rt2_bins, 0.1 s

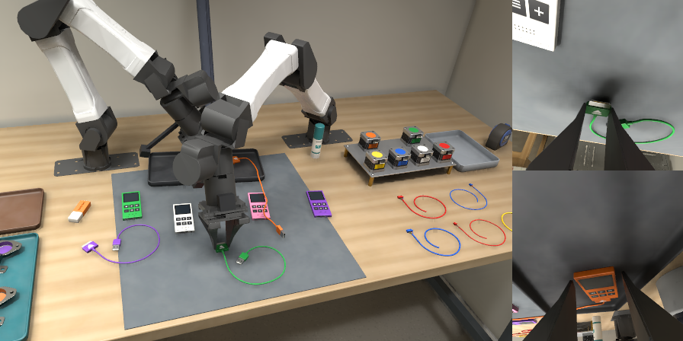R 134 -52 20, -6 55 -83, -99 -14 -2, 51. L 422 -73 17, 46 1 -89, -2 100 0, 25. Camera 1041 -236 642, -77 28 -57, 30 95 6

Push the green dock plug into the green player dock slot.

0 128 128 133 128 128 127 83 125 133 133 129 129 138 205
